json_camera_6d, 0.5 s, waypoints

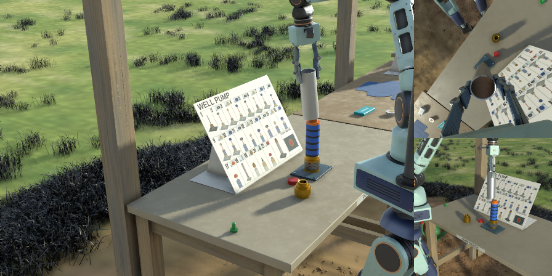R 363 -226 1869, 15 91 38, -93 26 -25, 58. Base. Camera 1656, -4 -94 -35
{"arm": {"position": [0.363, -0.226, 1.869], "rotation": [0.327, 0.314, -0.891, -0.933, 0.255, -0.252], "gripper": 0.058}, "base": [0.000, 0.000, 0.000]}

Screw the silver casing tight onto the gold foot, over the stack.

{"arm": {"position": [0.372, -0.236, 1.894], "rotation": [0.402, 0.302, -0.864, -0.903, 0.287, -0.320], "gripper": 0.048}, "base": [0.000, 0.000, 0.000]}
